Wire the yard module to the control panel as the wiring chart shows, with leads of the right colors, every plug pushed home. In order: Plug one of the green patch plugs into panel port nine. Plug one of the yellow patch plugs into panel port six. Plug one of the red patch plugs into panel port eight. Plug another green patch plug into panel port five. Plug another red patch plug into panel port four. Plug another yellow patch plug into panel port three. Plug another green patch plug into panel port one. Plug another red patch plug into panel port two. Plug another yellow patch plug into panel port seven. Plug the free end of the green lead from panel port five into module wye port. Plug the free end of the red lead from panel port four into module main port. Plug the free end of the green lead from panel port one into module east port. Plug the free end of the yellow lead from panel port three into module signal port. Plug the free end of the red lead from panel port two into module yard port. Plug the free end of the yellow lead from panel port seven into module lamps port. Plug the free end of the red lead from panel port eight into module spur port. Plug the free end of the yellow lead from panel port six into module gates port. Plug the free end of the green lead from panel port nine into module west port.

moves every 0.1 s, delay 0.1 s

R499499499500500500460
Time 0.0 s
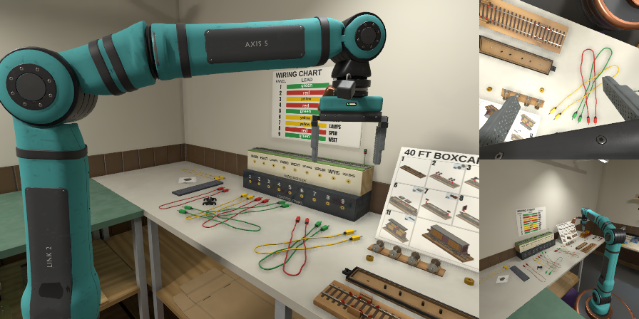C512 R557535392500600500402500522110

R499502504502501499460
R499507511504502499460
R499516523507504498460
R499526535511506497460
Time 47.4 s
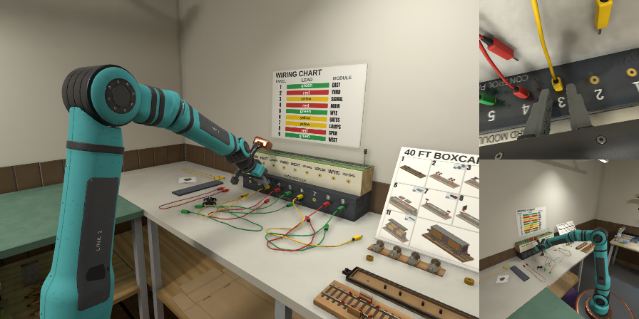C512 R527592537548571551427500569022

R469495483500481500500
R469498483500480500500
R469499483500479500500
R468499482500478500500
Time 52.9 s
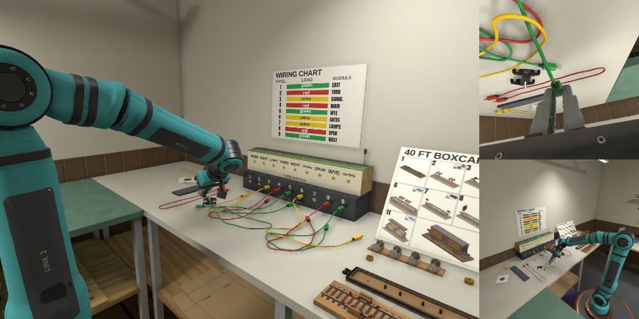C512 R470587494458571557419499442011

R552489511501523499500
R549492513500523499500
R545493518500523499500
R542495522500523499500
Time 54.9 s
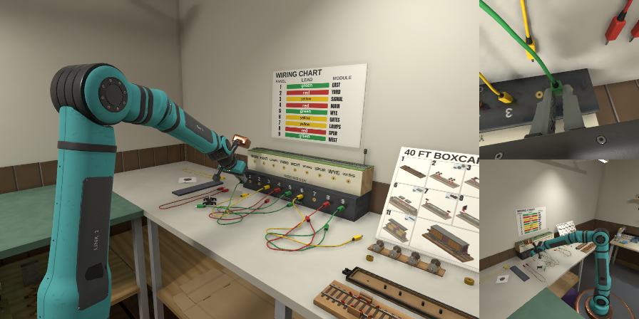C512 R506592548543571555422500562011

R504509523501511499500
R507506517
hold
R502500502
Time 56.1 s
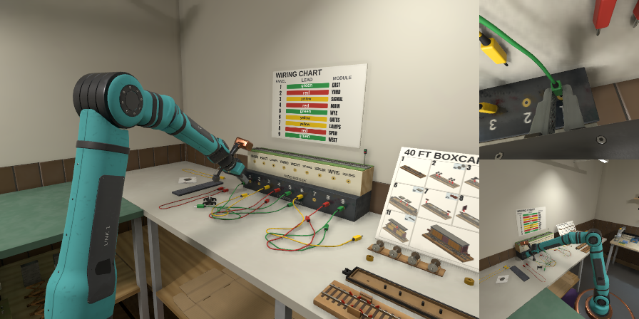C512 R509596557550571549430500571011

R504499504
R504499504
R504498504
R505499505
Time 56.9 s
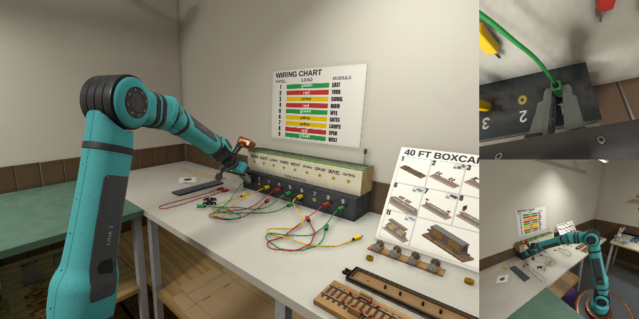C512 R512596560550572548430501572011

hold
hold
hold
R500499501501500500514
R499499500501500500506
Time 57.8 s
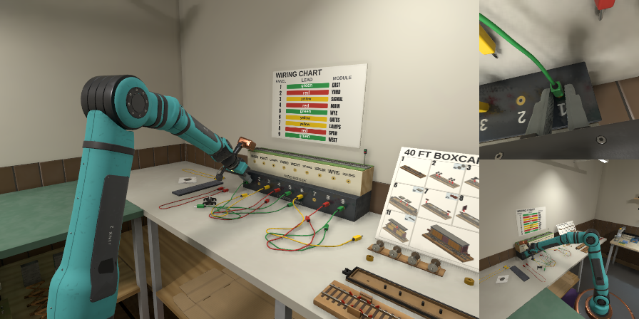C512 R512596560550571549430500571017

hold
R499499499500500499483
hold
hold
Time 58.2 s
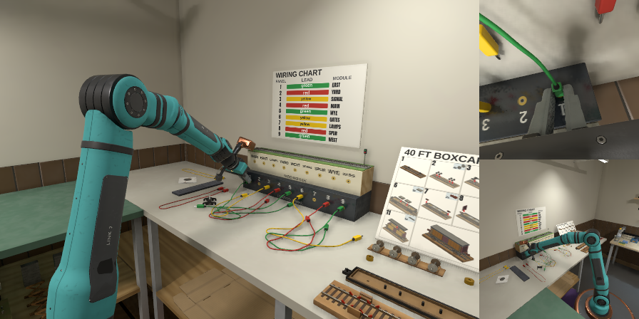C512 R511596560550571550430500571011

hold
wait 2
R500498500
R502498502
R503498503
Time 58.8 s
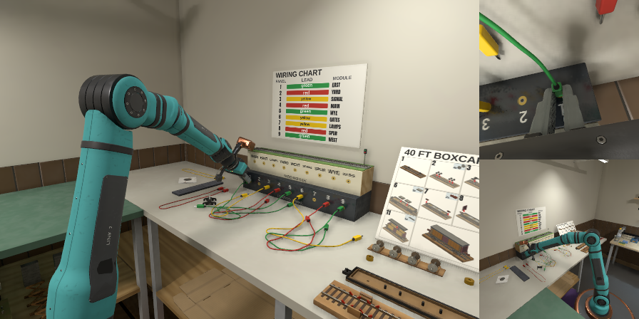C512 R511596560550571550430500571011

R505498505
hold
R502499503
R501499501
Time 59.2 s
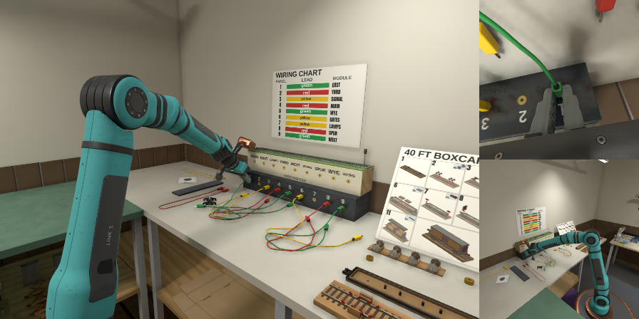C512 R511596560550572549430501571011

hold
hold
R500499499500500500500
hold
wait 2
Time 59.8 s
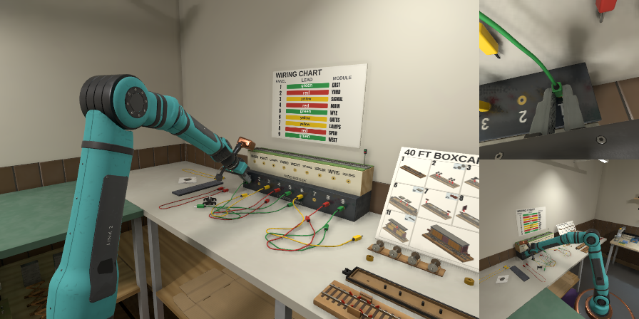C512 R511596560550571549430500571011

R499498499
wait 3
R500498499500500500514
R500498499500500500510
hold
R499499499
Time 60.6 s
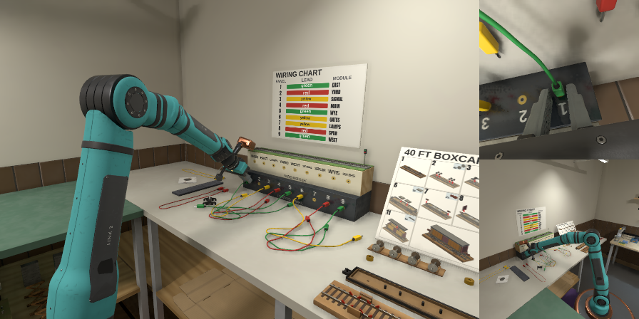C512 R512596560550571549430500571021

hold
R495494496501500500500
R489488492
R474486487501501500500
R458490485500502500500
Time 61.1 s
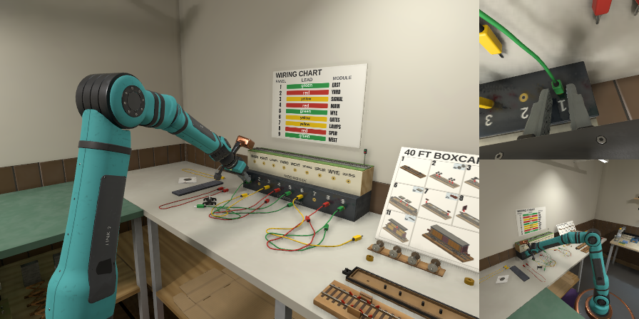C512 R509594558550571550430500571021

R445497484500503500500
R441503485500503500500
R448505487
R461505490500502500500
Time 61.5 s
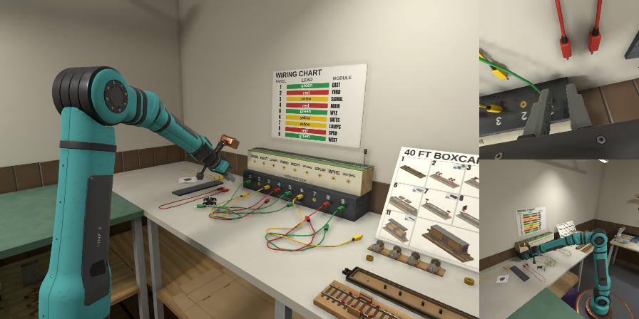C512 R490593553552570548432500573021

R477502494
R489501497
hold
hold
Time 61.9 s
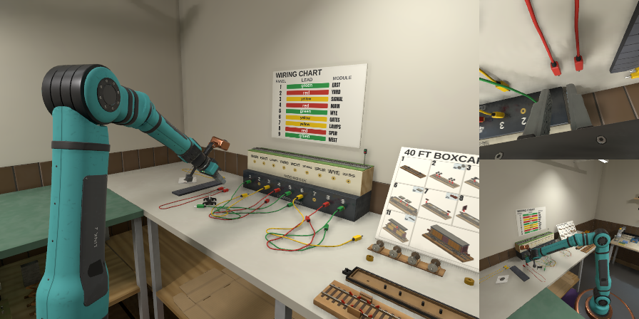C512 R482594551553570547433500574021

R503509503
R507519506500499500500
R509526508
R509524507500498500500
R506515504500499500500
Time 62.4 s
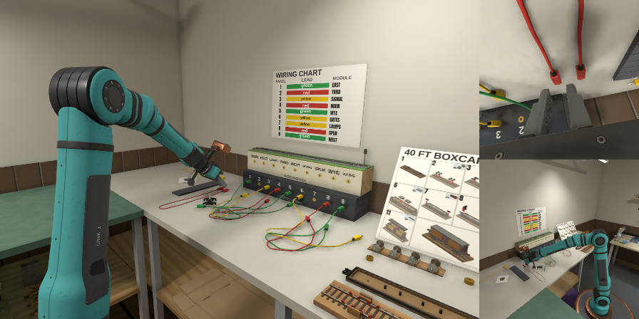C512 R484600553552571548433500574021

R503507501
hold
hold
R500499499500500500479
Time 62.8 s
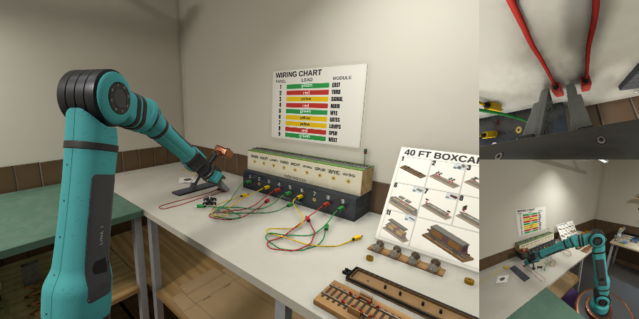C512 R486604554552571548432500573021

hold
hold
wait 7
R498489497
R494478494
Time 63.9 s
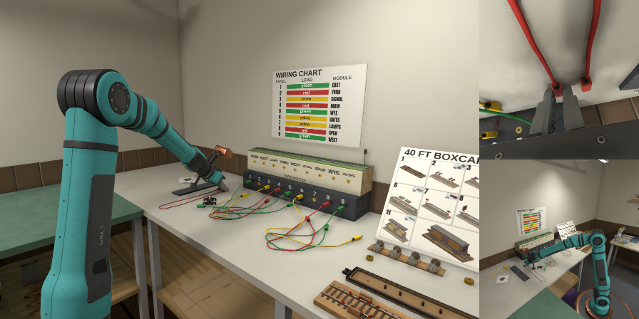C512 R486604554552571548432500573011

R489461489
R484450484
R481442481
R478439478
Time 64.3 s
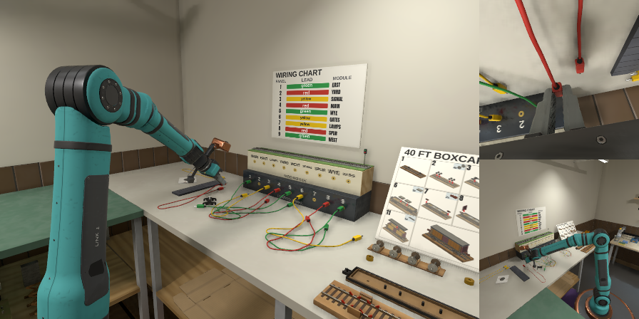C512 R483593551552571548432500573011

R476440477502499498500
R474441475504498496500
R472442473506497494500
R470443472507497494500
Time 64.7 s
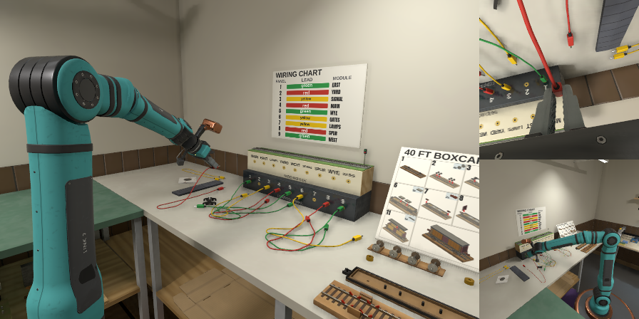C512 R474572543553569550431500573011

R470444472507497493500
R470445472507496493500
R472443476508496493500
R476439480508496493500
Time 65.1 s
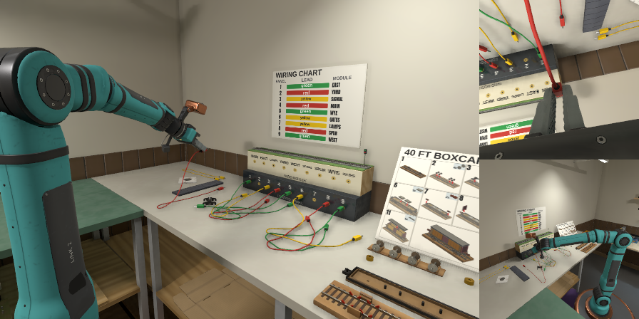C512 R463552534556559558428500570011

R481435489509496492500
R487432497509497492500
R494430507510497492500
R501431515509497492500
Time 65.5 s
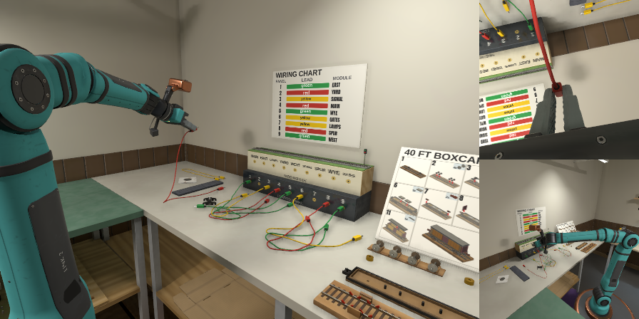C512 R456529529558547566425500566011

R506433522509497492500
R510435526509497493500
R512438528509498493500
R512441526509498493500
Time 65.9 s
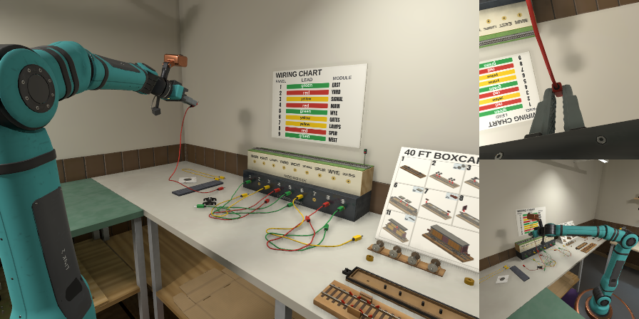C512 R457505536560535572423500563011

R510453521507498494500
R507466514505498496500
R504481507503499498500
hold
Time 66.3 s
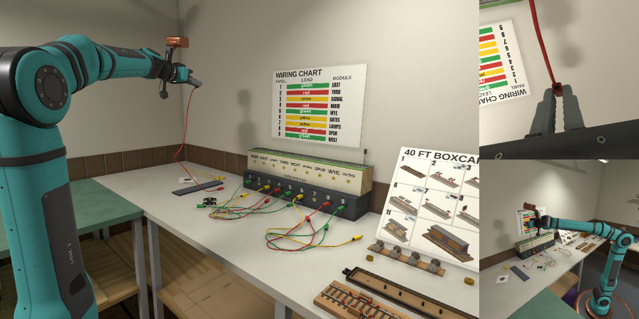C512 R461488544560524576421500562011

R500497500
hold
hold
hold
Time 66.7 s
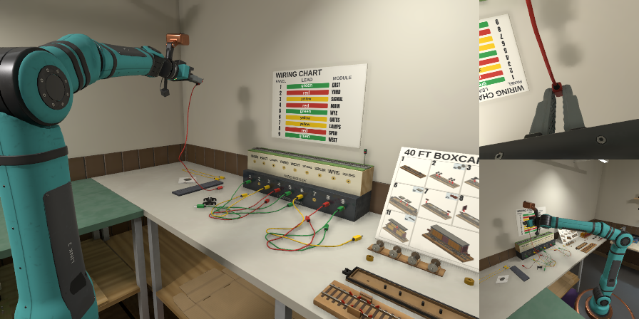C512 R461486545560523577421500561011

hold
hold
hold
hold
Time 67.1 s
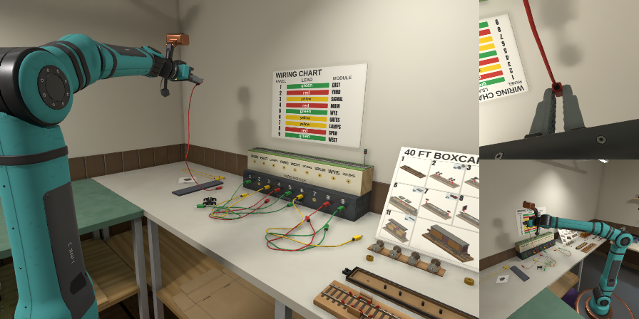C512 R461486545560523577421500561011

hold
hold
hold
hold
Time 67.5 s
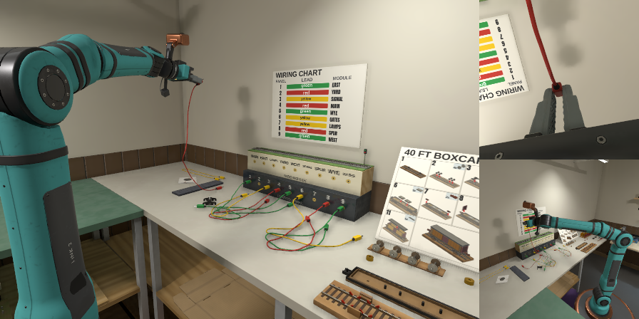C512 R461486545560523577421500561011

hold
hold
hold
hold
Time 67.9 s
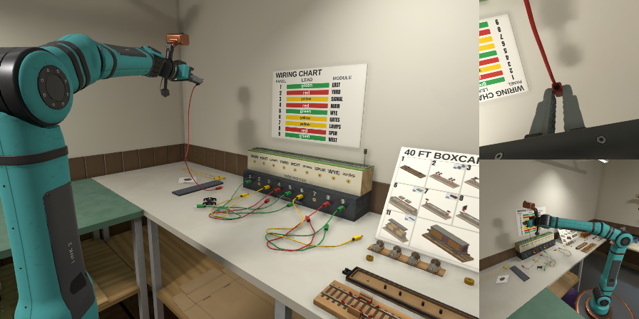C512 R461486545560523577421500561011

R504490503501498499500
R509480509502495499500
R516466518503491498500
R520455524504488498500
